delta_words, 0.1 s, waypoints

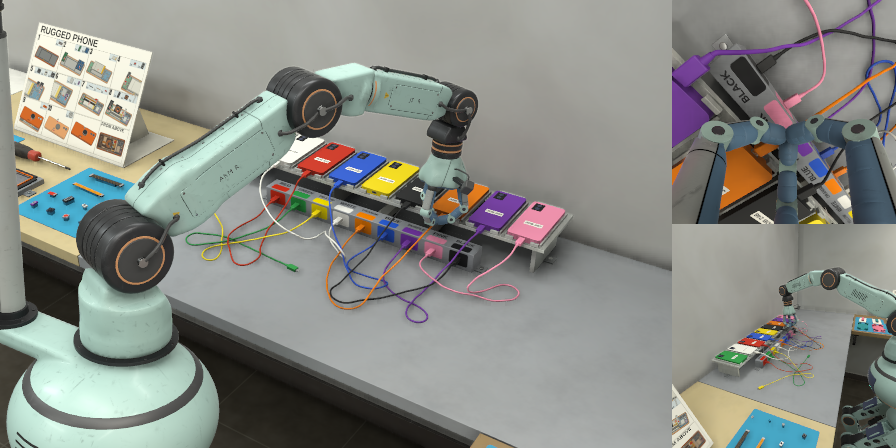R 202 934 1513, -7 99 -12, -99 -6 12, 1, tips 0 -6 133, 9 5 131, -5 8 133. Base. Camera 1019, 0 53 85, 100 0 0

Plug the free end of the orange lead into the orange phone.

R right 4 away 7 tipaway 0 close 1t500504497i499500499m504493496 B500500500
